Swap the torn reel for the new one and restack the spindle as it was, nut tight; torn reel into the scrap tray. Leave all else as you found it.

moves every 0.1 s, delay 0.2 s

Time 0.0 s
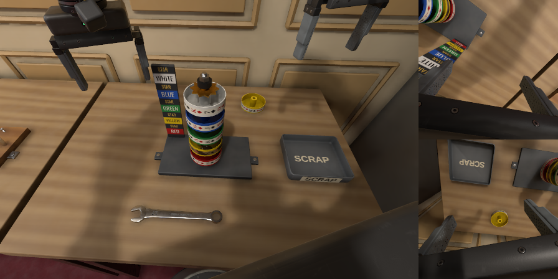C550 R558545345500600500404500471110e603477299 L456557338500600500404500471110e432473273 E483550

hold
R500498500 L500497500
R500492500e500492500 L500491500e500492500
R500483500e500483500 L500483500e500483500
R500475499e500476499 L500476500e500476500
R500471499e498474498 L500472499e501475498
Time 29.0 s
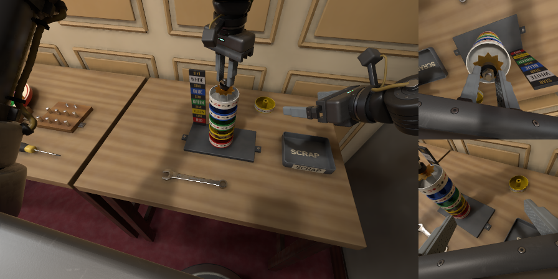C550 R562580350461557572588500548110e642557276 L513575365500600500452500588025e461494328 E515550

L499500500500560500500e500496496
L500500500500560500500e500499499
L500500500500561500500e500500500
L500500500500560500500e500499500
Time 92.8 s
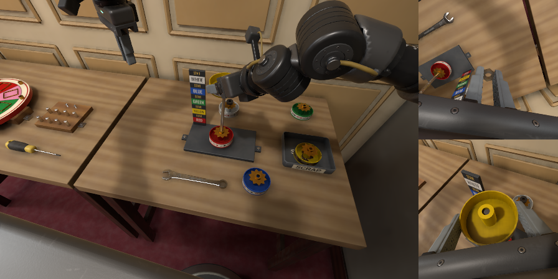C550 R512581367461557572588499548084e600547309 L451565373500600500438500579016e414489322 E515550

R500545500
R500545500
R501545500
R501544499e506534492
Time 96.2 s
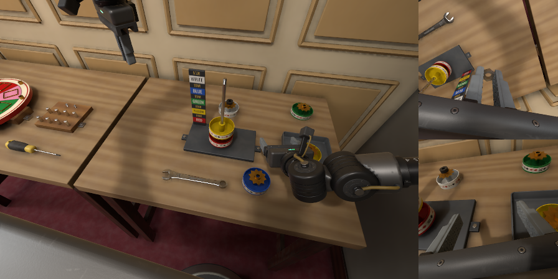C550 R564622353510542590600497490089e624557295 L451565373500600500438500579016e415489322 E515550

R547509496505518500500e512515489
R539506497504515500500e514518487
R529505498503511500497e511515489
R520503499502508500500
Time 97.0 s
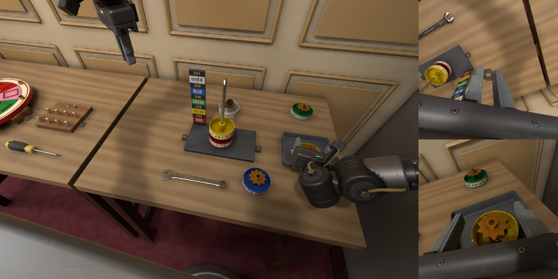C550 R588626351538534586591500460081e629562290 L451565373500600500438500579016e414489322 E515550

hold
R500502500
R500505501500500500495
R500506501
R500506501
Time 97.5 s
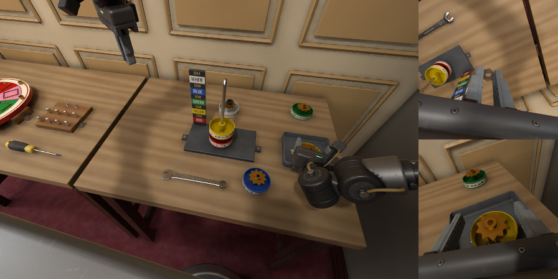C550 R588626352538534586591500460081e628562291 L451565373500600500438500579016e414489322 E515550

R500506501
R500506501499500500491
R501506501499500500483
R501506501
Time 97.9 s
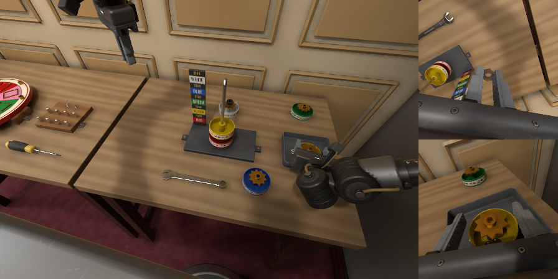C550 R588629352538534586591500460069e627562292 L451565373500600500438500579016e414489322 E515550

R500506501
R500504501
hold
hold
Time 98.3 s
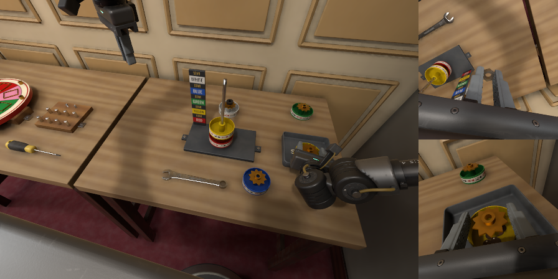C550 R588631353538535586591500460059e626563293 L451565373500600500438500579016e414489322 E515550

R500500500500500500490
hold
R500500500
hold
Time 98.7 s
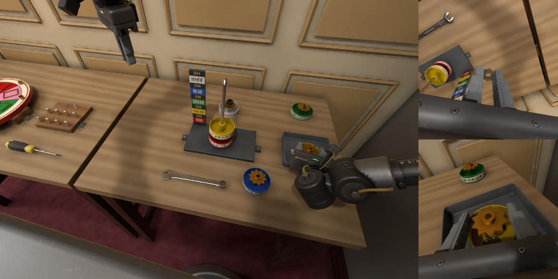C550 R588631353538535586592500460051e626563293 L451565373500600500438500579016e414489322 E515550

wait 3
Re503506496
Re505512494
Re506517493
Re504517492
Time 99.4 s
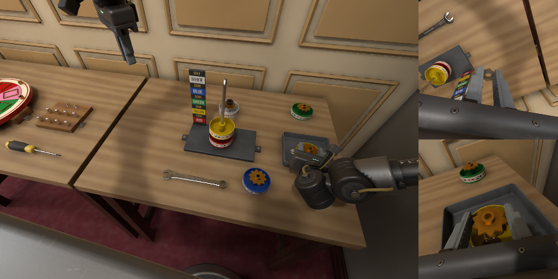C550 R588631353538535586592500460051e627565292 L451565373500600500438500579016e414489322 E515550

Re503519493
Re502520494
Re500521493
Re499522495
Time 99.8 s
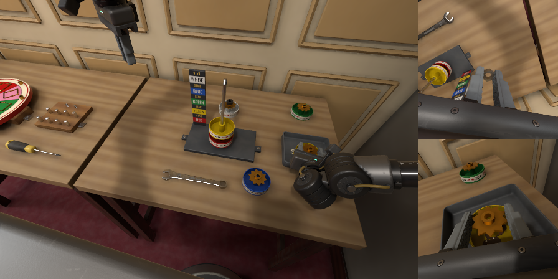C550 R588631353538535586592500460051e628572289 L451565373500600500438500579016e414489322 E515550

Re497522494
Re496523494
Re494524494
R500495500
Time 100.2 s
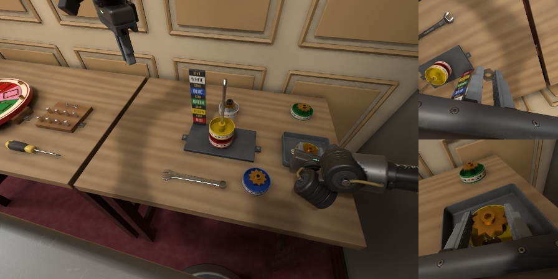C550 R588631353538535586592500460051e627580286 L451565373500600500438500579016e414489322 E515550

R499489500e503514490
R499477500e510515483
R498467499501499500500e511520477
R493457501501496500500e510518479
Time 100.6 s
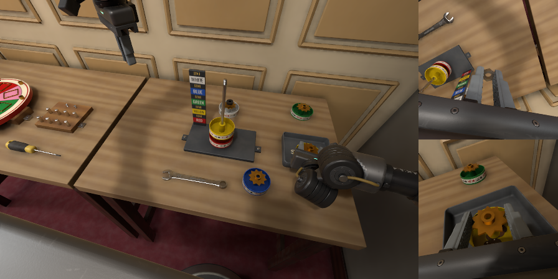C550 R588629353538535586592500460051e628587282 L451565373500600500438500579016e414489322 E515550

R483455504501491500500
R470456507500486500500
R461460508500482500500
R461467508501483500500e490507505
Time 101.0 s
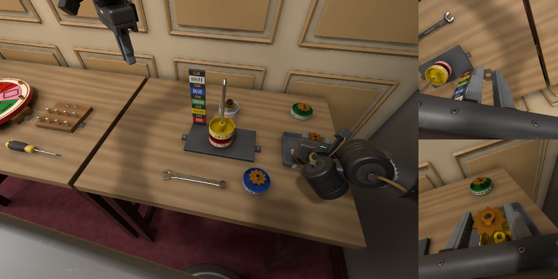C550 R584612354531535588594500467051e630594276 L451565373500600500438500579016e414489322 E515550

R468474507501485500500e489507507
R471478505501487500500e479523502
R473479505501488500500e458547497
R477482504501490500500e436558500
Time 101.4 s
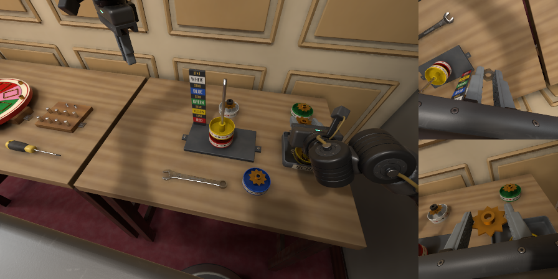C550 R570601357511535593599500488051e624600277 L451565373500600500438500579016e414489322 E515550

R481485503501491500500e437538511
R483486502501492500500e488484523
R485487502500493500500e523457525
R481484504499490500500e529453520
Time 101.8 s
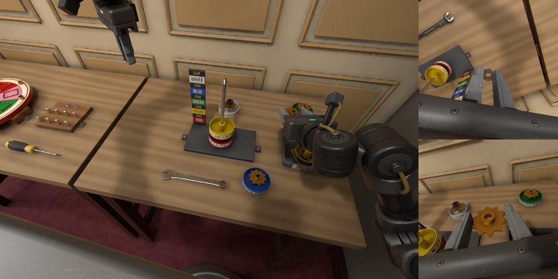C550 R559593359495534594600501505051e607612281 L451565373500600500438500579016e415489322 E515550

R468477506499485500500e519457520
R457469508500481500500e515453521
R452467508500480500500e505458522
R449467508500481500500e490468524
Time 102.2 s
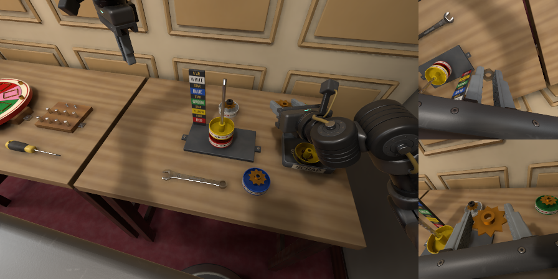C550 R550586361482534592598500519051e615594289 L451565373499600500438500579016e414489322 E515550

R448468508500484500500
R448472508500488500500
R448476508500492501500
R453483507500495501500
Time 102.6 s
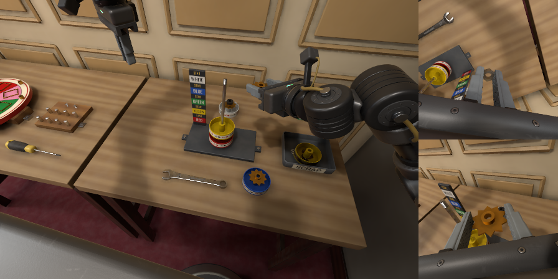C550 R530574365461535585591500542051e608582300 L451565373499600500438500579016e414489322 E515550

R464491505501497500500
R477500503
R491508501
R499508500
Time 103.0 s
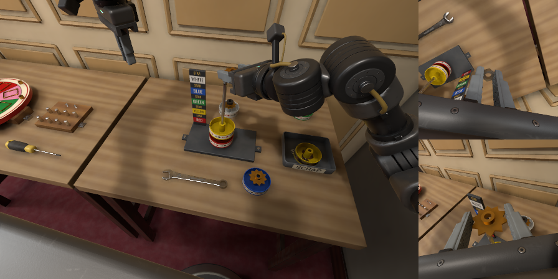C550 R512568367455534582588500548051e597578306 L451565373500600500438500579016e415489322 E515550

R501504500
hold
hold
hold
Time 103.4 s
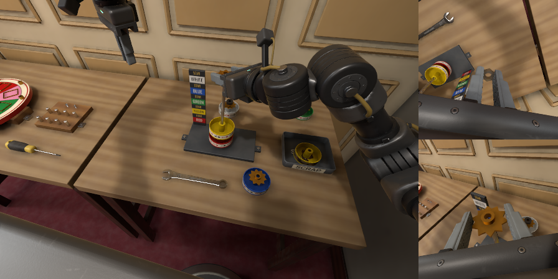C550 R511570368455534583588500548051e596581305 L451565373500600500438500579016e414489322 E515550

R501501499
R501502499501500498500
R501503499502500497500
R500503500502500496500
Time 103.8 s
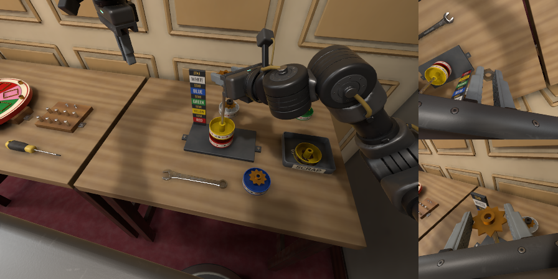C550 R512571368455534583588499548051e596581305 L451565373500600500438500579016e414489322 E515550

R500505500501500497500
R500505500
R500505500
R500504499
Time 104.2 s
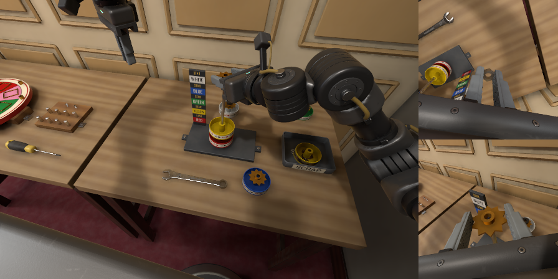C550 R512573368456534583588495548051e596582305 L451565373500600500438500579016e414489322 E515550

R499504499
R499505499
R499505500
R500505499
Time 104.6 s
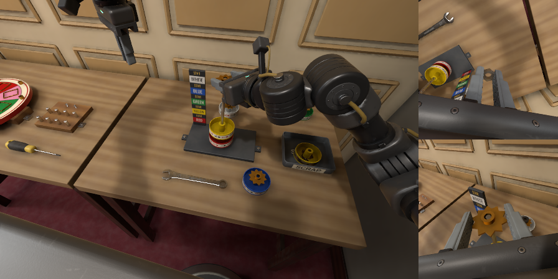C550 R511575368457534583588495548051e596583304 L451565373500600500438500579016e414489322 E515550

R500505499
R500504499
R499503499
hold
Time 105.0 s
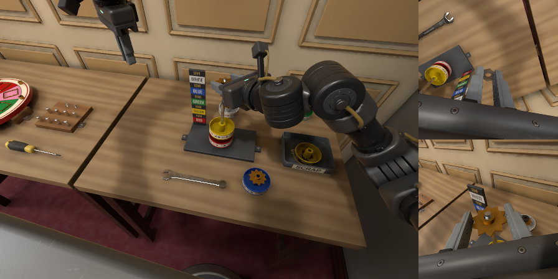C550 R511577368457534583588495548051e597586303 L451565373500600500438500579016e414489322 E515550

hold
hold
R500505500500500501500
R500511500499500503500
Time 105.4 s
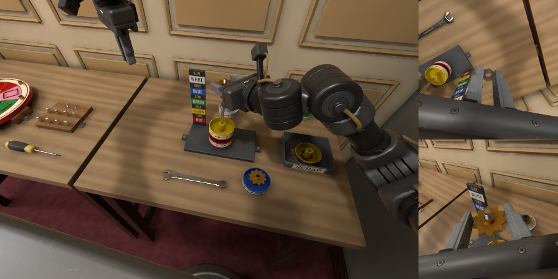C550 R511577368457534583588495548051e597586303 L451565373500600500438500579016e414489322 E515550

R501522500498500504500
R501531500498500504500
R501540500
R501544500
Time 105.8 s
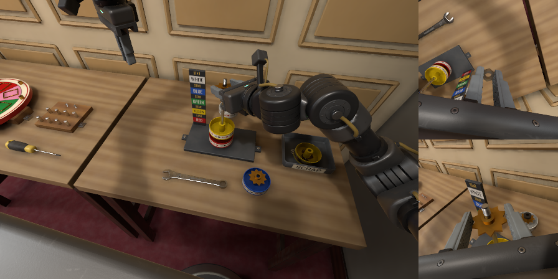C550 R511583368455534583588499548051e598595298 L451565373500600500438500579016e414489322 E515550

R501546499
R501544499
R500540499
R500533500
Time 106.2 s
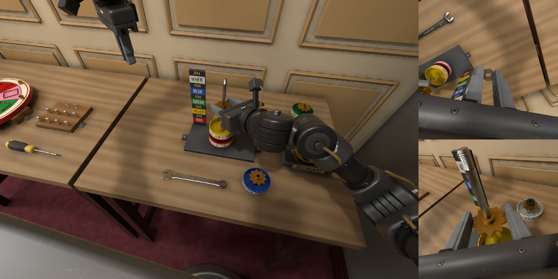C550 R512601368455534582588500548051e600608288 L451565373500600500438500579016e414489322 E515550

R500522500
R500514500
R500506500
hold
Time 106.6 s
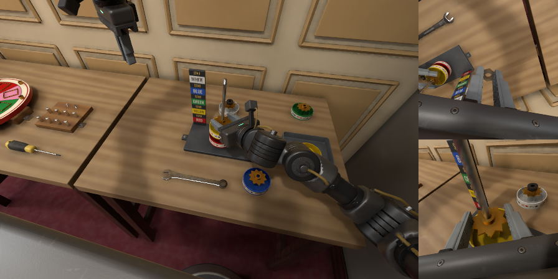C550 R512613368455534583588500548051e601613283 L451565373500600500438500579016e414489322 E515550

hold
R500501500500500500511
hold
hold
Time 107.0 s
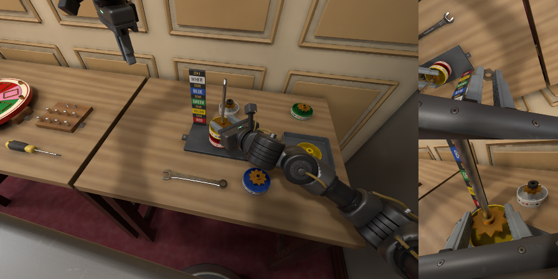C550 R512614368455534583588500548055e601613283 L451565373500600500438500579016e414489322 E515550

hold
R501499499500500500503
R503498495
R506496489500500500508e505503493
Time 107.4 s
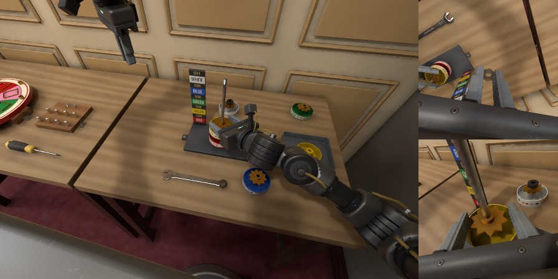C550 R512614368455534583588500548065e601613283 L451565373500600500438500579016e414489322 E515550

R511494480
R516493474500500500506
R520493475499500500500
R522493483
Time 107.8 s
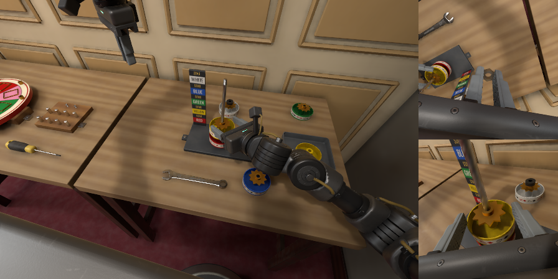C550 R516612361455534583588500548079e605615278 L451565373500600500438500579016e414489322 E515550

R526495497498500499500
R531497509498500498500
R538497521497500498500
R543499527496500498500
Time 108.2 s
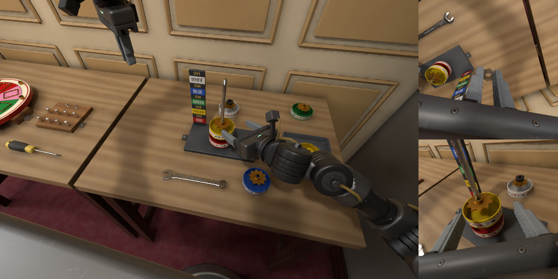C550 R526610358455536582588500548079e615610276 L451565373500600500438500579016e414489322 E515550

R547498530496500498500
R546499529496500498503
R547501530496500498500
R547504531496500498507
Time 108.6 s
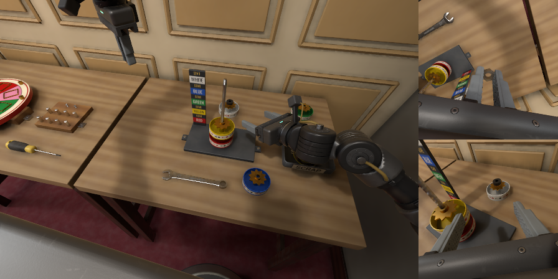C550 R544609369456541580588500548079e624599277 L451565373500600500438500579016e414489322 E515550

R547507530496500498500
R547508529497500498505
R546512529496500498500
R546514529496501497506
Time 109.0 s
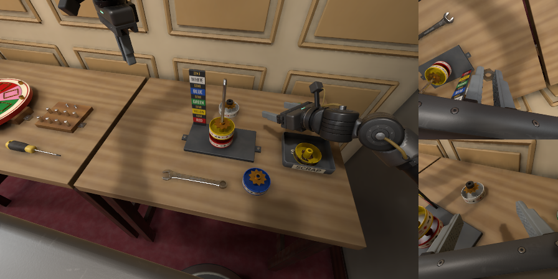C550 R563612381457547577588501548091e629592278 L451565373500600500438500579016e414489322 E515550

R545517529496501497500
R544518529497500498507
R544519529497500498500
R542520527496500498504
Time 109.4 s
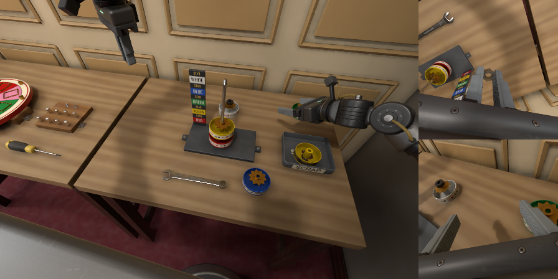C550 R581618393459552575588501548104e629587282 L451565373500600500438500579016e414489322 E515550

R539518524496501498500
R532515520497501498500
R523510514
R515506509
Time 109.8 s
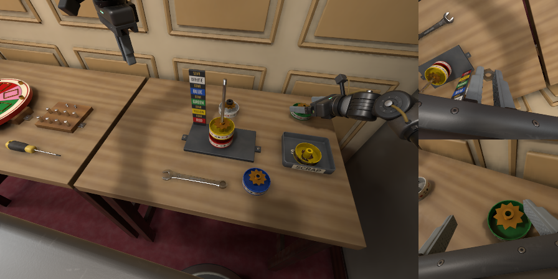C550 R597626403460557572588501548108e623580290 L451565373500600500438500579016e414489322 E515550

R507503504499500499500
R502500501
hold
hold
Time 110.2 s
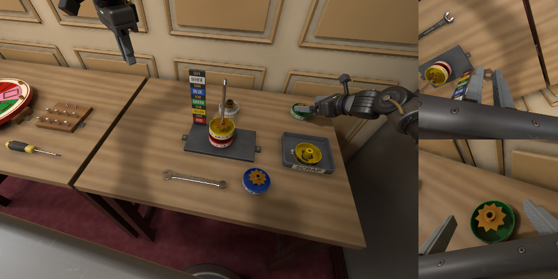C550 R600627405460557572588501548108e619578294 L451565373500600500438500579016e414489322 E515550

hold
R500502500
R500504501
R499506501
R499506501
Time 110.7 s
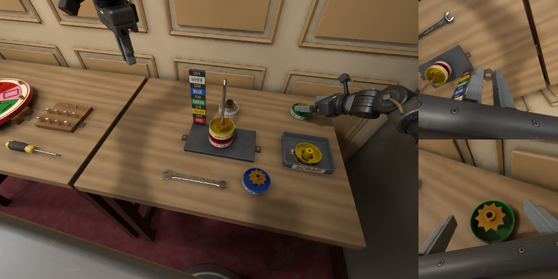C550 R600628405460558572588501548108e619578294 L451565373500600500438500579016e414489322 E515550

R499506501
R499505501501501500500
R499505501
R500506501
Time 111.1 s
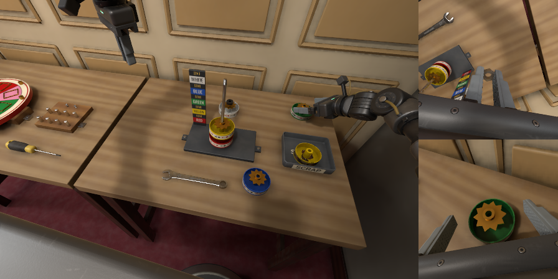C550 R600630405461557572588500548108e618579294 L451565373500600500438500579016e414489322 E515550

R500506501
R499506501500500500490
R499505501
R500505501
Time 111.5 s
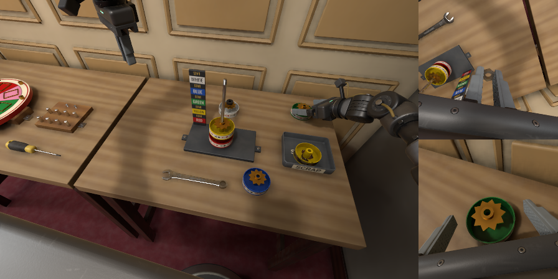C550 R600632406461557572588500547108e617580295 L451565373500600500438500579016e414489322 E515550

R500506501
R499506501
R499506501500500500493
R499506501
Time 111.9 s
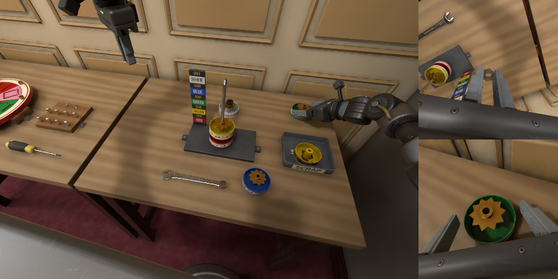C550 R599635406461557572588500547098e615581296 L451565373500600500438500579016e414489322 E515550

R499506501
R499506501
R499506501
R500505501
